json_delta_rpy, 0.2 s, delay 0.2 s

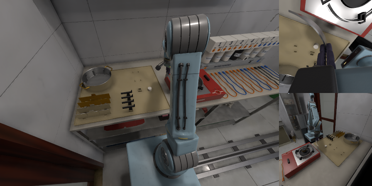R 536 -147 183, 0 -13 -99, -83 -55 7, 3. Base. Head -12 51. Camera 15 169 648, 62 -13 -77, -21 -98 0

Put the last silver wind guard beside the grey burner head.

{"arm": {"position": {"x": -25.3, "y": -25.5, "z": 0.5}, "rotation": {"roll": -1.7, "pitch": -0.7, "yaw": -9.2}, "grip": 0.01}}
